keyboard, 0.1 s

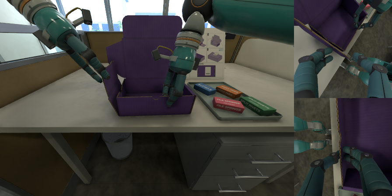R 68 167 252, -21 95 -21, -4 20 98, 0, tips 0 -8 144, 12 5 146, -12 6 145. L -121 88 259, 56 83 2, 52 -34 -79, 51, tips 0 34 145, 12 -34 147, -12 -33 147. Base. Head 0 32. Camera 223, 0 53 85, 100 0 0

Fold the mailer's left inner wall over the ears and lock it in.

L> d4 f1 s2 i5 e7 x2
